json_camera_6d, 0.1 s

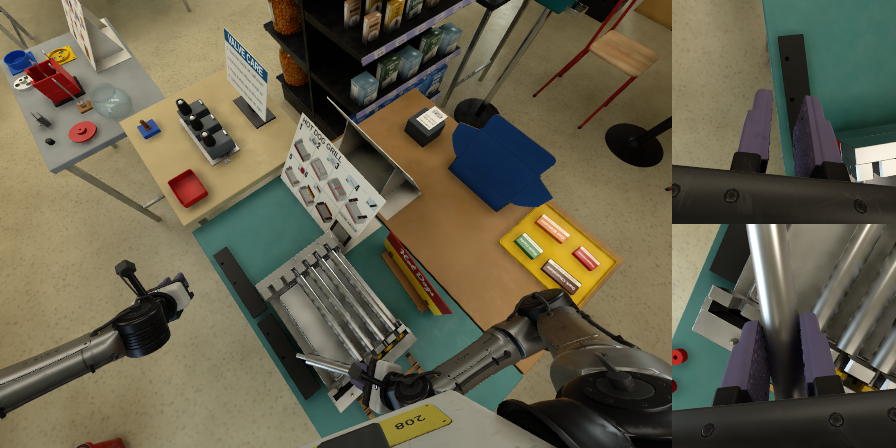R 61 369 637, -55 16 82, 26 -90 35, 25. L -391 145 633, -24 -25 94, 92 -36 14, 20. Base. Head -17 69. Camera 942, 0 -36 -93
{"right": {"position": [0.061, 0.369, 0.637], "rotation": [-0.793, -0.403, -0.456, 0.255, -0.900, 0.352], "gripper": 0.025}, "left": {"position": [-0.391, 0.145, 0.633], "rotation": [-0.304, -0.898, -0.318, 0.922, -0.361, 0.138], "gripper": 0.020}, "base": [0.000, 0.000, 0.000], "head": [-0.299, 1.201]}

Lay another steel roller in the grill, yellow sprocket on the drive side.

{"right": {"position": [0.029, 0.340, 0.647], "rotation": [-0.749, -0.516, -0.416, 0.407, -0.853, 0.327], "gripper": 0.000}, "left": {"position": [-0.391, 0.146, 0.633], "rotation": [-0.304, -0.898, -0.317, 0.922, -0.361, 0.137], "gripper": 0.020}, "base": [0.000, 0.000, 0.000], "head": [-0.300, 1.201]}
